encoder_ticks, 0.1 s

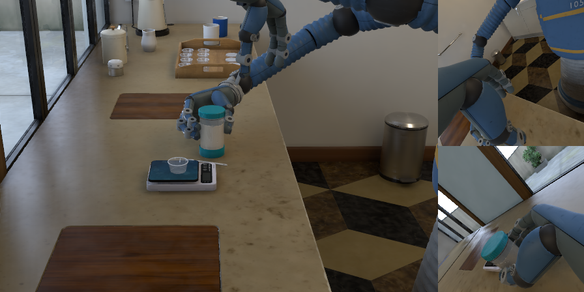R joints 68 47 83 63 9 -43 -37, 793 -233 76, -14 95 -27, 99 14 0, 63, tips 26 27 198, 42 115 200, 10 116 200, -19 69 90. L joints 103 10 88 56 -44 -90 -80, 669 -45 324, 3 0 -100, 63 78 1, 104, tips 27 -10 198, 42 -140 200, 11 -140 200, -19 -65 107. Torso joints 340. Camera 804 1406 717, -2 -92 -39, -100 2 0
2821,2587,2991,2761,2149,1559,1625,63,26,27,198,42,115,200,10,116,200,-19,69,90,3218,2159,3053,2690,1542,1026,1139,104,27,-10,198,42,-140,200,11,-140,200,-19,-65,107,340

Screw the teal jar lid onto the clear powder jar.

2821,2587,2989,2761,2148,1561,1626,48,27,54,194,41,103,198,10,104,197,-19,69,90,3218,2157,3053,2687,1542,1025,1139,105,27,-10,198,42,-140,200,11,-140,200,-18,-65,107,340
